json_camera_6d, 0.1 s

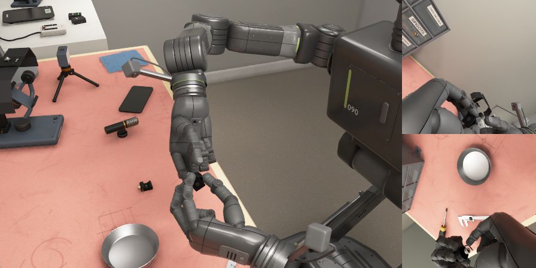R -11 57 609, 26 60 -76, -18 80 57, 19, tips 15 23 124, 15 71 125, 7 44 74, -10 40 66, -21 39 59. L -5 74 585, -31 -70 65, 95 -18 26, 13, tips 14 -31 124, 23 -57 125, 6 -63 125, -10 -43 56, -22 -42 51. Camera 616, 0 -81 -58
{"right": {"position": [-0.011, 0.057, 0.609], "rotation": [-0.949, 0.005, -0.315, -0.184, 0.803, 0.567], "gripper": 0.019, "thumb": [0.015, 0.023, 0.124], "index": [0.015, 0.071, 0.125], "middle": [0.007, 0.044, 0.074], "ring": [-0.010, 0.040, 0.066], "little": [-0.021, 0.039, 0.059]}, "left": {"position": [-0.005, 0.074, 0.585], "rotation": [0.066, -0.693, -0.718, 0.950, -0.177, 0.258], "gripper": 0.013, "thumb": [0.014, -0.031, 0.124], "index": [0.023, -0.057, 0.125], "middle": [0.006, -0.063, 0.125], "ring": [-0.010, -0.043, 0.056], "little": [-0.022, -0.042, 0.051]}}

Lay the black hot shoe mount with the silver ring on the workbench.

{"right": {"position": [-0.011, 0.060, 0.612], "rotation": [-0.974, 0.064, -0.220, -0.060, 0.856, 0.513], "gripper": 0.019, "thumb": [0.015, 0.024, 0.124], "index": [0.015, 0.071, 0.125], "middle": [0.007, 0.043, 0.074], "ring": [-0.010, 0.040, 0.065], "little": [-0.021, 0.039, 0.059]}, "left": {"position": [-0.004, 0.074, 0.585], "rotation": [0.067, -0.693, -0.718, 0.950, -0.176, 0.258], "gripper": 0.000, "thumb": [0.016, -0.048, 0.118], "index": [0.023, -0.051, 0.123], "middle": [0.006, -0.050, 0.119], "ring": [-0.010, -0.043, 0.056], "little": [-0.022, -0.042, 0.051]}}
